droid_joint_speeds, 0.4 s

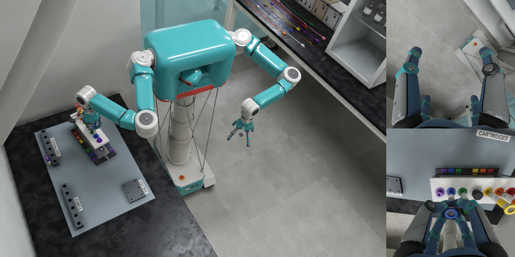R joints 79 24 110 136 98 96 -114, 123 -545 221, 1 0 -100, -85 53 -1, 7, tips 0 -10 123, 11 0 122, 0 11 123, -9 0 122. L joints 67 43 -72 110 -104 87 -11, 394 138 152, 0 0 -100, 0 -100 0, 126, tips 0 73 123, 73 0 123, 0 -73 123, -73 0 123. Torso joints 509. Base. Camera 1141 -642 1483, -52 33 -79, 44 89 9

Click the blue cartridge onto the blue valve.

[-0.03, -0.01, 0.06, -0.01, 0.06, -0.02, 0.01, 1.00, 0.000, 0.000, 0.000, 0.000, 0.000, 0.000, 0.000, 0.000, 0.000, 0.000, 0.000, 0.000, 0.00, -0.01, 0.00, 0.00, 0.00, 0.00, 0.00, 0.00, 0.000, 0.000, 0.000, 0.000, 0.000, 0.000, 0.000, 0.000, 0.000, 0.000, 0.000, 0.000, 0.000, 0.000, 0.000, 0.000]
